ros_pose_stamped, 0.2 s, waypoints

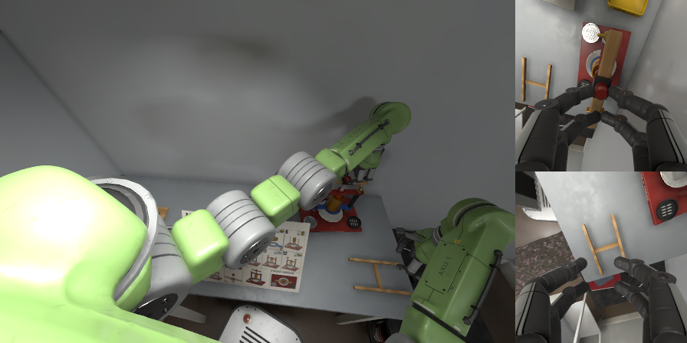R 459 -270 238, 0 0 -100, 100 9 0, 34, tips 18 -25 147, 18 25 147, -18 26 147, -18 -25 147. L 655 -61 290, 0 0 -100, 80 60 0, 15, tips 18 16 146, 18 -16 146, -18 -7 143, -18 7 143. Base. Head 28 50. Camera 103 34 854, 56 30 -77, 47 -88 0
right_pose: {position: {x: 0.4595, y: -0.2697, z: 0.2383}, orientation: {x: -0.676, y: -0.737, z: 0.001, w: 0.002}}
right_gripper: {position: 0.0341}
right_thumb: {thumb_x: 0.0183, thumb_y: -0.0253, thumb_z: 0.1466}
right_index: {index_x: 0.0184, index_y: 0.0248, index_z: 0.1468}
right_middle: {middle_x: -0.0184, middle_y: 0.0257, middle_z: 0.1466}
right_ring: {ring_x: -0.0184, ring_y: -0.0252, ring_z: 0.1468}
left_pose: {position: {x: 0.6553, y: -0.0608, z: 0.2895}, orientation: {x: 0.446, y: 0.895, z: 0.000, w: 0.001}}
left_gripper: {position: 0.0152}
left_thumb: {thumb_x: 0.0184, thumb_y: 0.0156, thumb_z: 0.1465}
left_index: {index_x: 0.0184, index_y: -0.0156, index_z: 0.1463}
left_middle: {middle_x: -0.0184, middle_y: -0.0068, middle_z: 0.1430}
left_ring: {ring_x: -0.0184, ring_y: 0.0066, ring_z: 0.1431}
base: {forward: 0.0000, left: 0.0000, turn_left: 0.000}
head: {pan: 0.488, tilt: 0.875}

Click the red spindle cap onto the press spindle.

right_pose: {position: {x: 0.4591, y: -0.2697, z: 0.2384}, orientation: {x: -0.676, y: -0.737, z: 0.001, w: 0.002}}
right_gripper: {position: 0.0340}
right_thumb: {thumb_x: 0.0183, thumb_y: -0.0247, thumb_z: 0.1466}
right_index: {index_x: 0.0184, index_y: 0.0247, index_z: 0.1467}
right_middle: {middle_x: -0.0184, middle_y: 0.0255, middle_z: 0.1466}
right_ring: {ring_x: -0.0184, ring_y: -0.0251, ring_z: 0.1467}
left_pose: {position: {x: 0.6556, y: -0.0613, z: 0.2927}, orientation: {x: 0.446, y: 0.895, z: 0.000, w: 0.000}}
left_gripper: {position: 0.0001}
left_thumb: {thumb_x: 0.0184, thumb_y: 0.0063, thumb_z: 0.1434}
left_index: {index_x: 0.0184, index_y: -0.0034, index_z: 0.1421}
left_middle: {middle_x: -0.0184, middle_y: -0.0029, middle_z: 0.1420}
left_ring: {ring_x: -0.0184, ring_y: 0.0026, ring_z: 0.1421}
head: {pan: 0.486, tilt: 0.875}
